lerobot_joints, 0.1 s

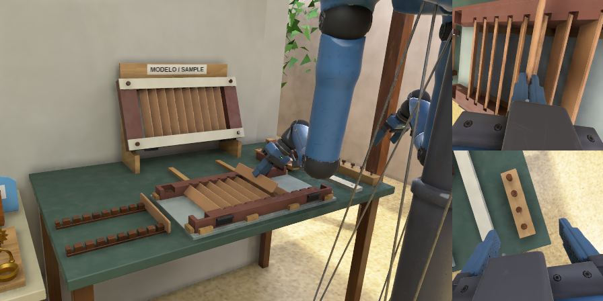R joints 38 -7 128 19 -95 -32, 420 -389 181, 52 0 -85, 0 -100 0, 94. L joints -26 1 97 -39 -97 23, 469 179 81, 27 56 -78, 12 -82 -56, 6. Torso joints 776. Base. Camera -621 845 558, 86 -42 -30, -42 -90 5
{"right_j1.pos": 37.9, "right_j2.pos": -7.4, "right_j3.pos": 127.8, "right_j4.pos": 18.7, "right_j5.pos": -94.5, "right_j6.pos": -32.2, "right_grip.pos": 100, "left_j1.pos": -26.4, "left_j2.pos": 1.5, "left_j3.pos": 96.9, "left_j4.pos": -39.2, "left_j5.pos": -96.9, "left_j6.pos": 22.8, "left_grip.pos": 6, "t1.pos": 775.6, "forward.pos": 0.0, "left.pos": 0.0, "turn_left.pos": 0.0}

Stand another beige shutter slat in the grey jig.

{"right_j1.pos": 37.9, "right_j2.pos": -7.3, "right_j3.pos": 127.8, "right_j4.pos": 18.8, "right_j5.pos": -94.5, "right_j6.pos": -32.2, "right_grip.pos": 100, "left_j1.pos": -33.5, "left_j2.pos": 7.6, "left_j3.pos": 88.1, "left_j4.pos": -41.9, "left_j5.pos": -101.0, "left_j6.pos": 28.1, "left_grip.pos": 0, "t1.pos": 775.6, "forward.pos": 0.0, "left.pos": 0.1, "turn_left.pos": 0.0}
